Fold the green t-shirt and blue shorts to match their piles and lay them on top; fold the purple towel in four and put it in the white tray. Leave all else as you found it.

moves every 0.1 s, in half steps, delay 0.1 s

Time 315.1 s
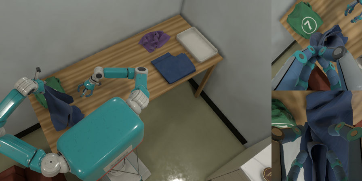C562 R404851428438570464493449414050t500468623i532500624m500532623r469500623e509821446 L368766395492586550587481546000t500506622i504500625m500494625r490500619e327752321

hold
hold
hold
hold
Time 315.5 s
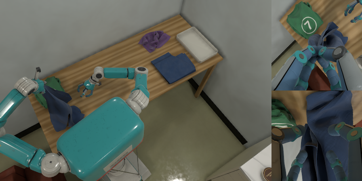C562 R404851428438570464493449414050t500468623i532500624m500532623r469500623e509821446 L368766395492586550587481546000t500506622i504500625m500494625r490500619e327752321

hold
E499502
E494511
E488522
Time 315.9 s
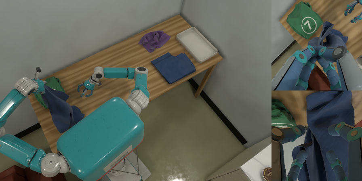C562 R404851428438570464493449414050t500468623i532500624m500532623r469500623e509821446 L369766395492586550587481546000t500506622i504500625m500494625r490500619e327752321

E487525
hold
hold
hold
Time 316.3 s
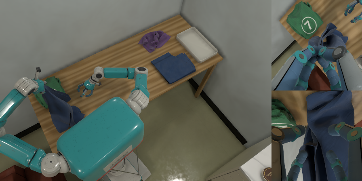C562 R404851428438570464493449414050t500468623i532500624m500532623r469500623e509821446 L369766395492586550587481546000t500506622i504500625m500494625r490500619e327752321

hold
hold
hold
hold
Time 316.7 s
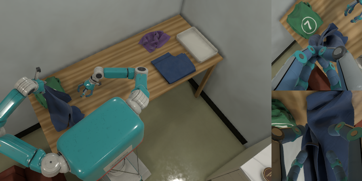C562 R404851428438570464493449414050t500468623i532500624m500532623r469500623e509821446 L369766395492586550587481546000t500506622i504500625m500494625r490500619e327752321

hold
hold
hold
hold
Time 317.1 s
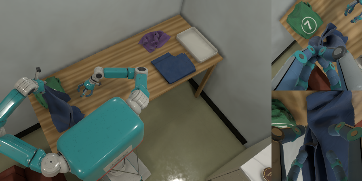C562 R404851428438570464493449414050t500468623i532500624m500532623r469500623e509821446 L369766395492586550587481546000t500506622i504500625m500494625r490500619e327752321

hold
hold
hold
hold
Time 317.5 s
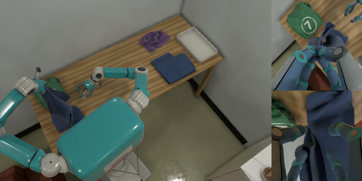C562 R404851428438570464493449414050t500468623i532500624m500532623r469500623e509821446 L369766395492586550587481546000t500506622i504500625m500494625r490500619e327752321

hold
hold
hold
hold
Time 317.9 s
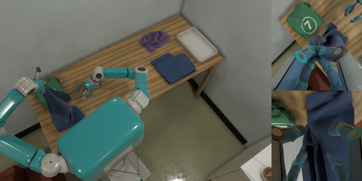C562 R404851428438570464493449414050t500468623i532500624m500532623r469500623e509821446 L369766395492586550587481546000t500506622i504500625m500494625r490500619e327752321

hold
hold
hold
hold
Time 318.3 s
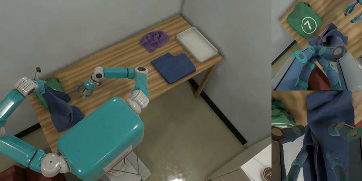C562 R404851428438570464493449414050t500468623i532500624m500532623r469500623e509821446 L369766395492586550587481546000t500506622i504500625m500494625r490500619e327752321

hold
hold
hold
hold
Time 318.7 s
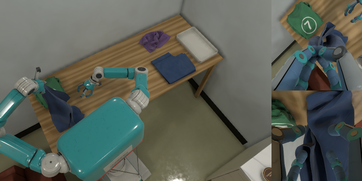C562 R404851428438570464493449414050t500468623i532500624m500532623r469500623e509821446 L369766395492586550587481546000t500506622i504500625m500494625r490500619e327752321

hold
hold
hold
hold
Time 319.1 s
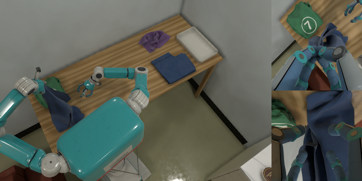C562 R404851428438570464493449414050t500468623i532500624m500532623r469500623e509821446 L369766395492586550587481546000t500506622i504500625m500494625r490500619e327752321

hold
hold
hold
hold
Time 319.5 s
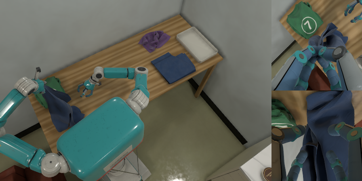C562 R404851428438570464493449414050t500468623i532500624m500532623r469500623e509821446 L369766395492586550587481546000t500506622i504500625m500494625r490500619e327752321

hold
hold
hold
hold
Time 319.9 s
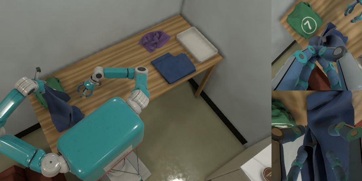C562 R404851428438570464493449414050t500468623i532500624m500532623r469500623e509821446 L369766395492586550587481546000t500506622i504500625m500494625r490500619e327752321

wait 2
R496496496497500503500t500498500i502500500m500502500r498500500
R487494493496500507500
R478492488494500511500
R472490485493500513500
R469488483491500514500
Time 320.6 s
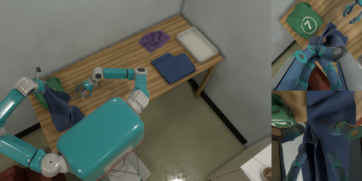C562 R401851426435566462496447416054t500467623i533500624m500534623r467500623e507822445 L369766395492586550587481546000t500506622i504500625m500494625r490500619e327752321

R468488484491500514500
R468490484491500514500
R471488484491500514500
R476490487494500511500
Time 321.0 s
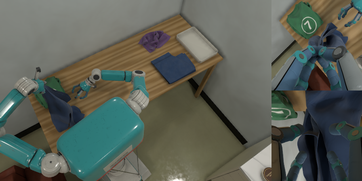C562 R394849423429556458502441419054t500466623i534500624m500534623r467500623e503826443 L369766395492586550587481546000t500506622i504500625m500494625r490500619e327752321

R482492490497500508500
hold
R500496497499502501500
R501498499
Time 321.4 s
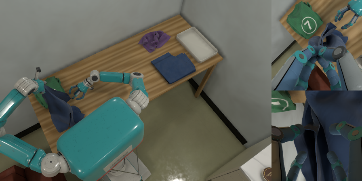C562 R390847421426550456505439421054t500466623i534500624m500534623r467500623e501829441 L368766395492586550587481546000t500506622i504500625m500494625r490500619e327752321

R501498499
hold
R496498499
R490500498
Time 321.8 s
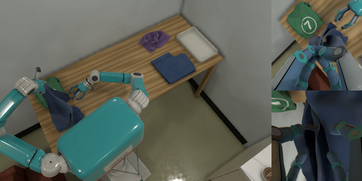C562 R390847421425550456505438421054t500466623i534500624m500534623r467500623e501829441 L368766395492586550587481546000t500506622i504500625m500494625r490500619e327752321

R485504495
R479506493
R478508491
R479508490
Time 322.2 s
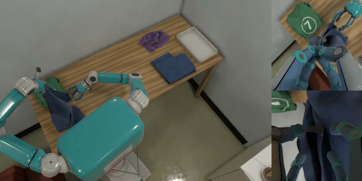C562 R386849420425550456505438421054t500466623i534500624m500534623r467500623e498830440 L369766395492586550587481546000t500506622i504500625m500494625r490500619e327752321

R480510488
R482510487
R486508488
R490504493
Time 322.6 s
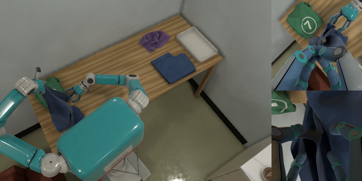C562 R381852418425550456505438421054t500466623i534500624m500534623r467500623e493831439 L368766395492586550587481546000t500506622i504500625m500494625r490500619e327752321

R496500496
hold
hold
hold
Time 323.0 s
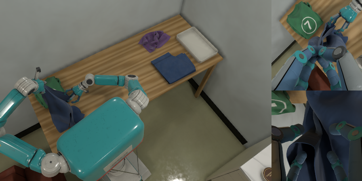C562 R380852417425550456505438421054t500466623i534500624m500534623r467500623e492831438 L369766395492586550587481546000t500506622i504500625m500494625r490500619e327752321

hold
hold
hold
Rt500505500i494500500m500494500r506500500
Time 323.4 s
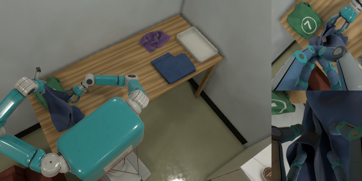C562 R380852417425550456505438421054t500466623i534500624m500534623r467500623e492831438 L368766395492586550587481546000t500506622i504500625m500494625r490500619e327752321

hold
Rt500505500i494500500m500494500
Rt500505500i494500500m500494500r506500500
Rt500505500i494500500m500494500r506500500
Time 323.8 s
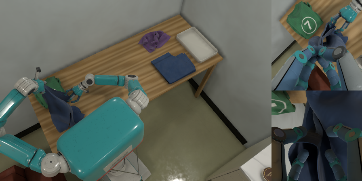C562 R380852417425550456505438421043t500472623i528500624m500528624r472500623e492831438 L368766395492586550587481546000t500506622i504500625m500494625r490500619e327752321

Rt500505500i494500500m500494500r506500500
Rt500505500i494500499m500494499r506500499
Rt500505500i494500499m500494499r506500499
Rt500505500i494500500m500494500r505500500
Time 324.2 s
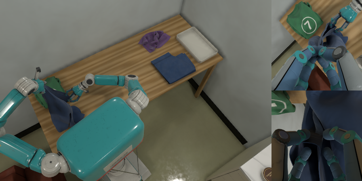C562 R380852417425550456505438421030t500478623i521500623m500521623r479500623e492831438 L368766395492586550587481546000t500506622i504500625m500494625r490500619e327752321

Rt500505500i495500500r504500500
Rt500505500i495500500m500495500r504500500
Rt500505500i494500500m500494500r505500500
Rt500505500i495500500m500494500r505500500
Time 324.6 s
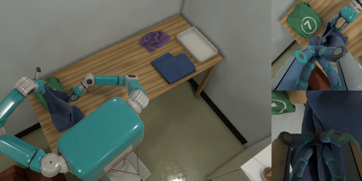C562 R380852417425550456505438421018t500484623i515500623m500516623r484500623e492831438 L369766395492586550587481546000t500506622i504500625m500494625r490500619e327752321

Rt500505500i494500500m500494500r505500500
Rt500505500i494500500m500494500r505500500
Rt500505500i494500500m500494500r505500500
Rt500505500i493500499m500493499r505500500
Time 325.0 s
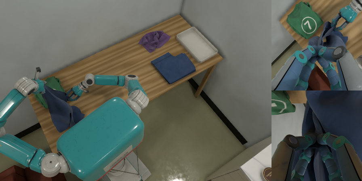C562 R380852417425550456505438421007t500490623i510500624m500510624r489500624e492831438 L368766395492586550587481546000t500506622i504500625m500494625r490500619e327752321

Rt500506499i491500500m500491500r507500499
Rt500507499i490500500m500490500r508500499
Ri489500499m500495498r508500500
Rt500516491i472500485m500472485r523500486
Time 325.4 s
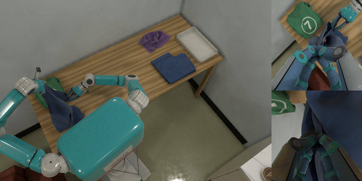C562 R380852417425550456505438421004t500492625i509500628m500509628r489500626e492831438 L368766395492586550587481546000t500506622i504500625m500494625r490500619e327752321

Rt500528479i453500463m500452464r540500465
Rt500535466i446500439m500443441r548500442
Rt500534467i450500442m500444440r547500444
Rm500446439
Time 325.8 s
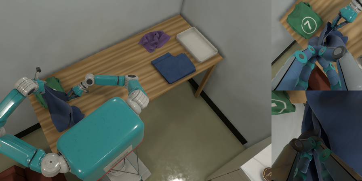C562 R380852417425550456505438421000t500495624i502500626m500506628r490500626e492831438 L368766395492586550587481546000t500506622i504500625m500494625r490500619e327752321

Rt500534468
hold
hold
hold
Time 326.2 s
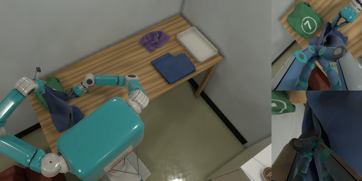C562 R380852417425550456505438421000t500495624i502500626m500507628r490500626e492831438 L369766395492586550587481546000t500506622i504500625m500494625r490500619e327752321

hold
hold
hold
hold
hold
